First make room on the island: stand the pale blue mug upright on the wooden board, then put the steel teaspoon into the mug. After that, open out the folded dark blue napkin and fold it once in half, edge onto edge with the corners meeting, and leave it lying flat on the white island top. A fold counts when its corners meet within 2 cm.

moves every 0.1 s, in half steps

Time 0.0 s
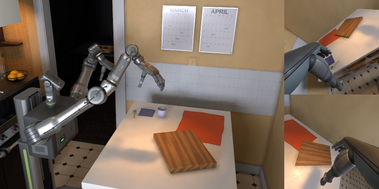C524 R514663649500600500597500474114t518487647i525624648m505625649r485625645l467623622e435670629 L440694759500600500403500525114t518513647i525376648m505376649r485375645l467377622e392685834

R494498498 L497496498
Le507500500
R495490496e498490503 L497488498e507494500
R497482498e498480503 L498480496e507484500
R495470496e498468503 L498468496e508474499
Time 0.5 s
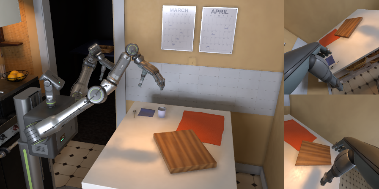C524 R514662649500600500597500474114t518487647i525624648m505625649r485625645l467623622e435669629 L441693759500600500403500525114t518513647i525376648m505376649r485375645l467377622e392684834

R494460498e499460504 L496458495e510464500
R494450498e498450503 L495448496e503452500
R496440499e492436507 L495438496e475432496
R497432498e484422511 L497430498e448416492
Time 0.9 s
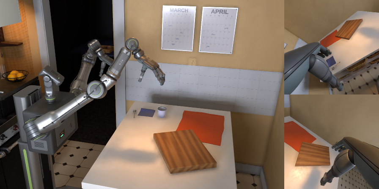C524 R514653649500600500597500474114t518487647i525624648m505625649r485625645l467623622e434661629 L441684759500600500403500526114t518513647i525376648m505376649r485375645l467377622e391676834

R494432498e484422511 L497432498e455418493
R492438497e490432507 L495436496e481434495
R495446496e496444505 L496442495e503448500
R500448497e499446504 L501444496e509450502
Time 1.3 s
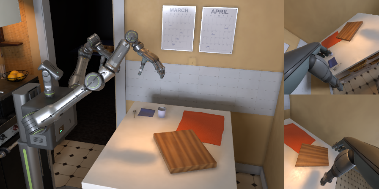C524 R514643649500600500597500474114t518487647i525624648m505625649r485625645l467623622e433649630 L440674759500600500403500525114t518513647i525376648m505376649r485375645l467377622e384663833

R498446499e498444503 L501444496e509448502
R494442498e498442503 L497442498e507446500
R491444498e500446503 L494442498e513452503
R492442497e496442505 L494442498e506448499
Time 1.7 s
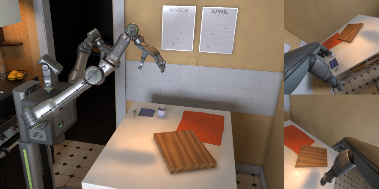C524 R514634649500600500597500474114t518487647i525624648m505625649r485625645l467623622e433640629 L440664759500600500403500525114t518513647i525376648m505376649r485375645l467377622e384654833

R495446496e498444503 L497444498e509450502
R497448498e498444503 L500446497e512450501
R497446498e496442505 L498444496e507448500
R496446499e499446504 L498444496e512450501
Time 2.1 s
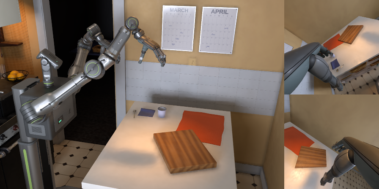C524 R514625649500600500597500474114t518487647i525624648m505625649r485625645l467623622e433631629 L441656759500600500403500525114t518513647i525376648m505376649r485375645l467377622e384645833

R494442498e496442505 L495442496e504446501
R492444497e500446503 L495444496e513452503
R494444498e498442503 L497442498e507448500
R494444498e496442505 L497442498e507448500
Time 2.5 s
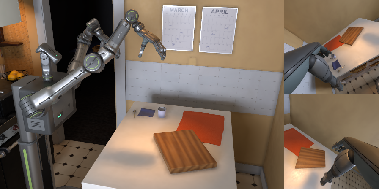C524 R514616649500600500597500474114t518487647i525624648m505625649r485625645l467623622e433622629 L441646759500600500403500525114t518513647i525376648m505376649r485375645l467377622e384636833

R495448496e500446503 L497444498e513452503
R494446498e500446503 L497444498e513454503
R494444498e498442503 L497442498e507448500
R494444498e498444503 L497442498e512450501
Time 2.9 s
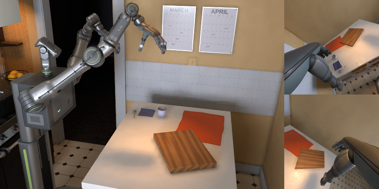C524 R514607649500600500597500474114t518487647i525624648m505625649r485625645l467623622e433613629 L441637759500600500403500525114t518513647i525376648m505376649r485375645l467377622e384627833

R494446498e499444504 L495442496e512450501
R492444497e498444503 L495442496e512450501
R495446496e498442503 L498444496e509448502
R495446496e498442503 L497444498e510450500
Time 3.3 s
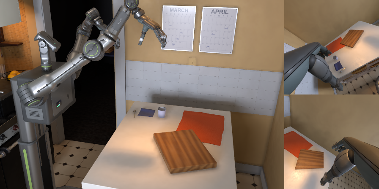C524 R514597649500600500597500474114t518487647i525624648m505625649r485625645l467623622e433604629 L441628759500600500403500525114t518513647i525376648m505376649r485375645l467377622e384618833

R495448496e500446503 L495446496e516454502
R494452498e506456499 L495450496e538466507
R494460498e512468497 L497458498e574486509
R494470498e511476499 L497468498e565492507
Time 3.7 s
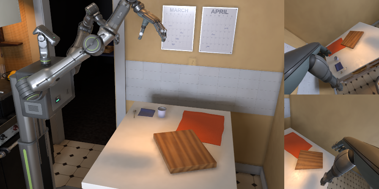C524 R514590649500600500597500474114t518487647i525624648m505625649r485625645l467623622e434597629 L440620759500600500403500525114t518513647i525376648m505376649r485375645l467377622e388611834

R497482498e504482501 L500478497e543496503
Le513496500
hold
hold
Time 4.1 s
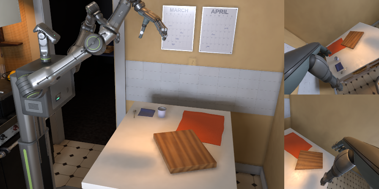C524 R514588649500600500597500474114t518487647i525624648m505625649r485625645l467623622e435595628 L441619759500600500403500525114t518513647i525376648m505376649r485375645l467377622e393611834

hold
hold
hold
hold
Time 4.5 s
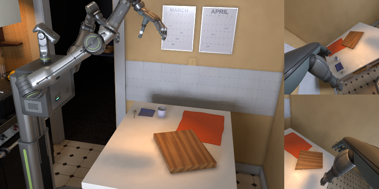C524 R514588649500600500597500474114t518487647i525624648m505625649r485625645l467623622e435595628 L441619759500600500403500525114t518513647i525376648m505376649r485375645l467377622e392611834

L498498496
L496498495
L498498493497500500500
L502498491496498502500e516506499
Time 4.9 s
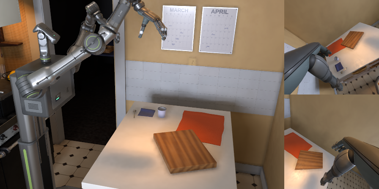C524 R514588649500600500597500474114t518487647i525624648m505625649r485625645l467623622e435595628 L441619759500600499403500525114t518513647i525376648m505376649r485375645l467377622e393611834

L506500489495498504500e518506499
L511502489494498505500e508502499
L511502486491498505500
L512502484490498507500
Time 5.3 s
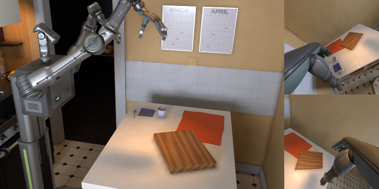C524 R514588649500600500597500474114t518487647i525624648m505625649r485625645l467623622e435595628 L443620757497600495403498524114t518513647i525376648m505376649r485375645l467377622e395611834

L516504482487496507500
L519504482485496509500
L521506479484494511500e534516498
L523508477483494512500e534516498
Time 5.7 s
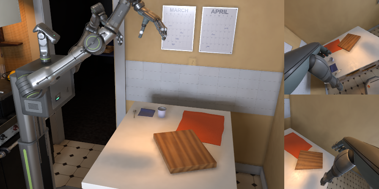C524 R514588649500600500597500474114t518487647i525624648m505625649r485625645l467623622e435595628 L446621754491599486403494522114t518513647i525376648m505376649r485375645l467377622e400614834

L527510475480494513500e534516498
L528510474479492514500e541524499
L532512472478492516500
L534514473477490517500
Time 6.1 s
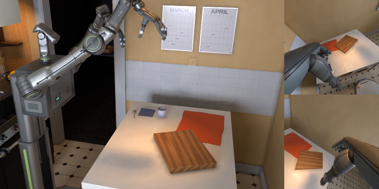C524 R514588649500600500597500474114t518487647i525624648m505625649r485625645l467623622e435595628 L451623749484595474403488519114t518513647i525376648m505376649r485375645l467377622e406617834

L538516471475490519500
L538518471474488520500
L539520469473488522500
L543522470472486526500
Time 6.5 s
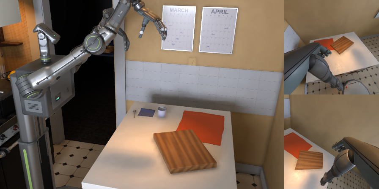C524 R514588649500600500597500474114t518487647i525624648m505625649r485625645l467623622e435595628 L458626744474587459404479515114t518513647i525376648m505376649r485375645l467377622e413622833

L546526470471484528500
L549530469470482530500
L550532471468480531500
L550534471467478533500
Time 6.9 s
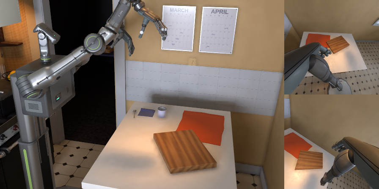C524 R514588649500600500597500474114t518487647i525624648m505625649r485625645l467623622e435595628 L466631739465573441407464511114t518513647i525376648m505376649r485375645l467377622e421631833

L552538472468478536500
L555542474468476538500
L558548477467476540500
L560552478467474543500
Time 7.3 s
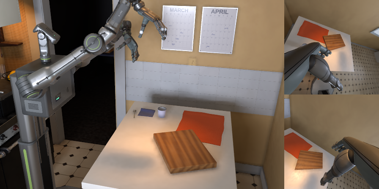C524 R514588649500600500597500474114t518487647i525624648m505625649r485625645l467623622e435595628 L476637734460551424417446508114t518513647i525376648m505376649r485375645l467377622e428643832

L561558479467472546500
L562564482468470548500
L562570485467468550500
L564578489467468553500
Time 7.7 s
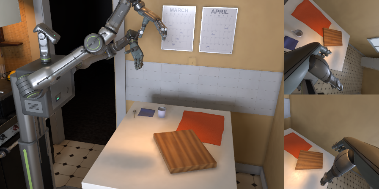C524 R514588649500600500597500474114t518487647i525624648m505625649r485625645l467623622e435595628 L488647731463523410434426508114t518513647i525376648m505376649r485375645l467377622e433658830

L565584492466466557500
L564594496466466560500
L562602498466464560500
L560610501467464563500
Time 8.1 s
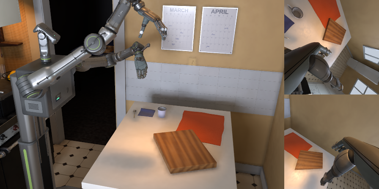C524 R514588649500600500597500474114t518487647i525624648m505625649r485625645l467623622e435595628 L500662730479493403460409515114t518513647i525376648m505376649r485375645l467377622e433676827

L558618504466462564500
L555626507465458569500
L557624508460454568500
L558600507460450562500
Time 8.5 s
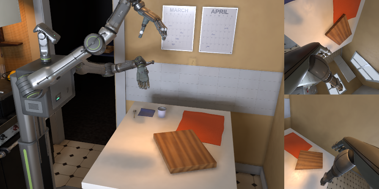C524 R514588649500600500597500474114t518487647i525624648m505625649r485625645l467623622e435595628 L511681731510469406492405531114t518513647i525376648m505375649r485375645l467377622e429696824

L556558506462450546500
L552512505464454530500
L545478504467458517500
L539456505467460510500
